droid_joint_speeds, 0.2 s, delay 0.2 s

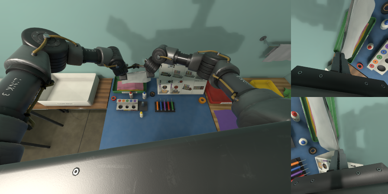R joints 69 17 -83 77 -59 -49 44, 679 -111 261, 59 -1 -81, 81 -1 59, 3. L joints 90 2 -125 75 -46 -26 73, 681 63 261, 58 -1 -81, -81 1 -58, 3. Torso joints 944. Camera 117 -9 844, 51 -7 -86, -14 -99 0

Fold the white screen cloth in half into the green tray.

[0.04, -0.27, -0.10, -0.53, 0.38, 0.03, -0.24, 0.95, -0.06, 0.05, -0.07, -0.43, 0.40, 0.27, -0.51, 0.98, -0.001]
